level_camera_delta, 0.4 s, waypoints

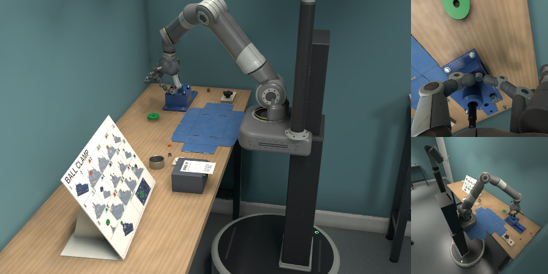R -190 867 2194, -8 99 8, -72 -11 69, 14, tips 0 -20 158, 30 124 157, 0 18 160, -30 125 157. Base. Camera 953, 0 45 89, 100 1 0

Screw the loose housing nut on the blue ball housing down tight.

R500500500500500500486t500505500m500495500r500500500 B500500500
